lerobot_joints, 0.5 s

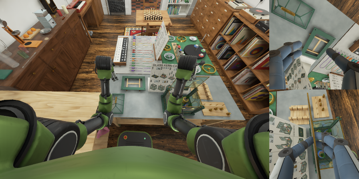R joints 4 19 127 -27 -101 147, 520 -385 337, -7 -61 -79, -100 3 7, 0, tips 0 -8 144, 12 6 146, -12 6 146. L joints -5 17 127 -14 -101 -154, 551 188 287, 13 -12 -98, 90 43 6, 55, tips 0 36 145, 12 -36 147, -12 -36 146. Torso joints 677. Base. Camera 102 3 846, 51 3 -86, 5 -100 0
{"right_j1.pos": 3.8, "right_j2.pos": 19.3, "right_j3.pos": 126.6, "right_j4.pos": -27.1, "right_j5.pos": -101.0, "right_j6.pos": 146.7, "right_grip.pos": 0, "right_thumb_x.pos": 0.0, "right_thumb_y.pos": -7.6, "right_thumb_z.pos": 143.9, "right_index_x.pos": 11.5, "right_index_y.pos": 6.5, "right_index_z.pos": 145.8, "right_middle_x.pos": -11.5, "right_middle_y.pos": 6.4, "right_middle_z.pos": 146.3, "left_j1.pos": -5.4, "left_j2.pos": 16.7, "left_j3.pos": 127.1, "left_j4.pos": -14.3, "left_j5.pos": -100.6, "left_j6.pos": -154.5, "left_grip.pos": 44, "left_thumb_x.pos": 0.0, "left_thumb_y.pos": 36.4, "left_thumb_z.pos": 145.0, "left_index_x.pos": 11.5, "left_index_y.pos": -35.6, "left_index_z.pos": 146.8, "left_middle_x.pos": -11.5, "left_middle_y.pos": -35.7, "left_middle_z.pos": 146.3, "t1.pos": 676.7, "forward.pos": 0.0, "left.pos": 0.0, "turn_left.pos": 0.0}

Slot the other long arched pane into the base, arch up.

{"right_j1.pos": 3.6, "right_j2.pos": 18.4, "right_j3.pos": 125.5, "right_j4.pos": -27.6, "right_j5.pos": -100.4, "right_j6.pos": 147.3, "right_grip.pos": 0, "right_thumb_x.pos": 0.0, "right_thumb_y.pos": 10.4, "right_thumb_z.pos": 134.9, "right_index_x.pos": 11.5, "right_index_y.pos": -9.5, "right_index_z.pos": 136.8, "right_middle_x.pos": -11.5, "right_middle_y.pos": -9.2, "right_middle_z.pos": 138.3, "left_j1.pos": -5.3, "left_j2.pos": 16.6, "left_j3.pos": 127.1, "left_j4.pos": -14.3, "left_j5.pos": -100.6, "left_j6.pos": -154.5, "left_grip.pos": 44, "left_thumb_x.pos": 0.0, "left_thumb_y.pos": 36.6, "left_thumb_z.pos": 145.1, "left_index_x.pos": 11.5, "left_index_y.pos": -35.9, "left_index_z.pos": 146.8, "left_middle_x.pos": -11.5, "left_middle_y.pos": -35.6, "left_middle_z.pos": 146.4, "t1.pos": 676.8, "forward.pos": 0.0, "left.pos": 0.1, "turn_left.pos": 0.0}
